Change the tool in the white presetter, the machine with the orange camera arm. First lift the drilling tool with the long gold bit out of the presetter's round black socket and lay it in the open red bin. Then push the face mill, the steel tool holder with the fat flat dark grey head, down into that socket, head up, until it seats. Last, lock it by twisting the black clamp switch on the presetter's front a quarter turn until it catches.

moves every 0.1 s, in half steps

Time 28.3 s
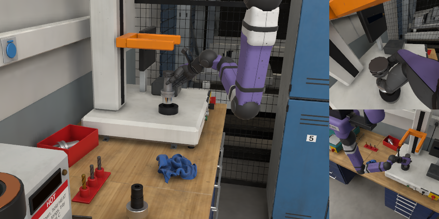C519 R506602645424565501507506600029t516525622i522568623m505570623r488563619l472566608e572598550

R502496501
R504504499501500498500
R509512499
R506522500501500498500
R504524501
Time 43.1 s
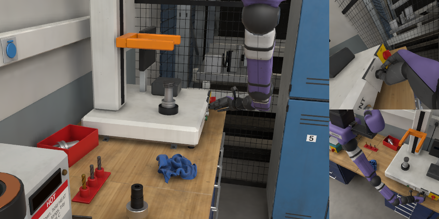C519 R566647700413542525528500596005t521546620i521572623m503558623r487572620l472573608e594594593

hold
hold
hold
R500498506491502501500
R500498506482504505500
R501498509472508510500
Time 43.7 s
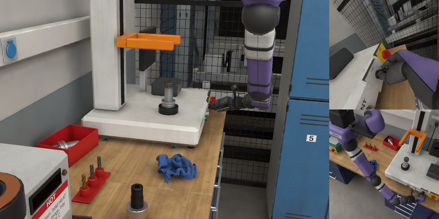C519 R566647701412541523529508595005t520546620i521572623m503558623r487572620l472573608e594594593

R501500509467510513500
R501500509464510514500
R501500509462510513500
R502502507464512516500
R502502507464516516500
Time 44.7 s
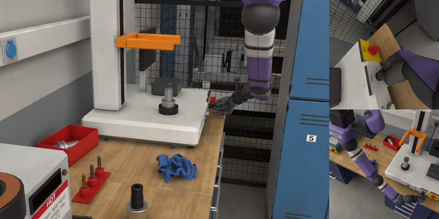C519 R567647702407527523536565567005t521545621i521572623m503556622r487572620l472573608e595589598

R503504503469518520500
R504504501471520520500
R504504501471522520500
R504504499471524520500
R503504499469524518500
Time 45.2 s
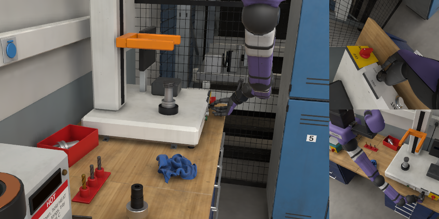C519 R567648702408516535530586540007t519543622i521572623m503556622r487572620l472573608e596586601

R503504497470526516500
R503504497469526513500
R501504496469526513500
R501502496469524511500
R501502496474520509500
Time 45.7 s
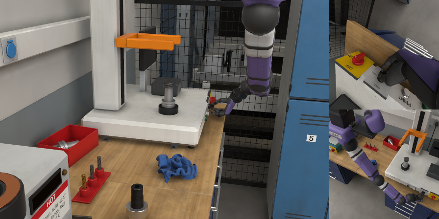C519 R568648702414516548526596514009t518541622i521572623m503558622r487572620l472573608e595588600

R501502496479516506500
hold
R501504498494504500500
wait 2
Rt501515493m501490495
Rt500505498m500497499
Rt500499500i500501500m500501500r500501500l500501500
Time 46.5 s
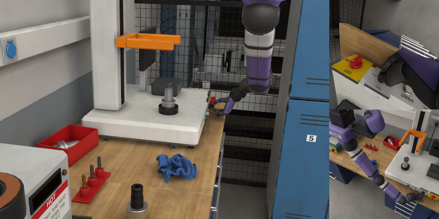C519 R568648702417519553524597503011t516539623i521572623m503558622r487572620l472573608e594587600

Rt500498500i500503500m500503500r500503500l500502500
Rt500498500i500504500m500504500r500504500l500504499
Rt500497499i500505500m500505500r500505500l500505499
Rt499485499i500509500m500511500r500507500l500509498
Rt499485499i500505500m501510500r500504500l500506499
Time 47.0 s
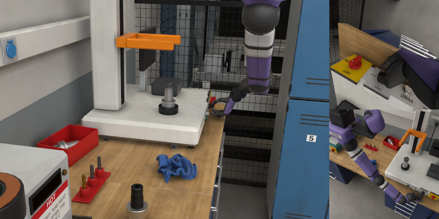C519 R568649702417519553524597502025t516532622i521579623m503565623r487578620l472579607e594587600

Rt499490499i500501500r500499500l500502500
Rt499498500i500496500r500495500l500497501
R503498499i500494500r500493500l500495501
R519494487i500494500l500494501
R539490476502500501500i500494500l500495501
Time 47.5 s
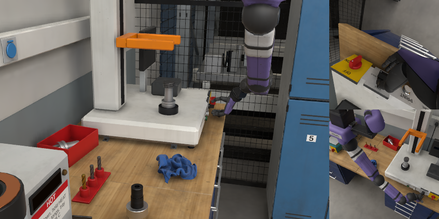C519 R569648701417519553524597503036t515523622i521576623m503572623r487573620l472578607e595588600

R553482472506500500500
R553470479513500498500
R551460484520500498500
R548458488522500496500
R542460492522500496500
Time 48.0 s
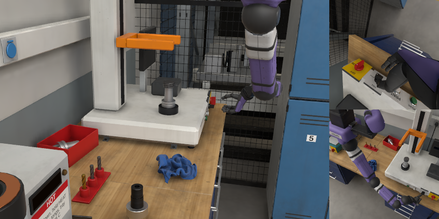C519 R580641696418515555525596512034t515523622i521572623m504572623r487572620l472575608e599593591

R531466493520500498500
R518480495
R507492498504500499500
hold
hold
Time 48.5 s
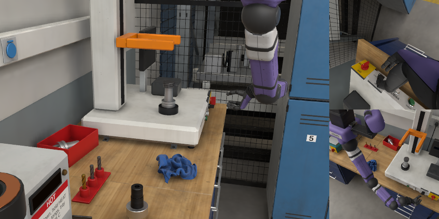C519 R586636695418511556528594522034t515523622i521572623m504572623r487572620l472575608e600595587

hold
hold
hold
hold
hold
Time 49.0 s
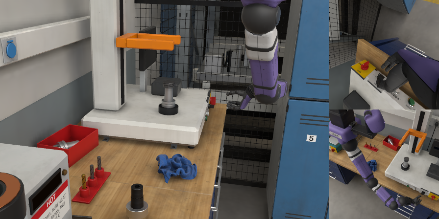C519 R586636695418511556527594522034t515523622i521572623m504572623r487572620l472575608e600595587

hold
hold
hold
hold
hold
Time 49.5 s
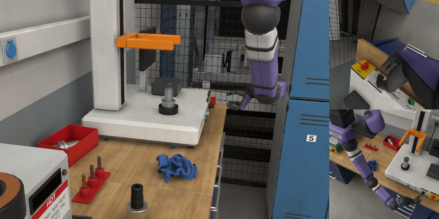C519 R586636695418511556527594522034t515523622i521572623m504572623r487572620l472575608e600595587

done
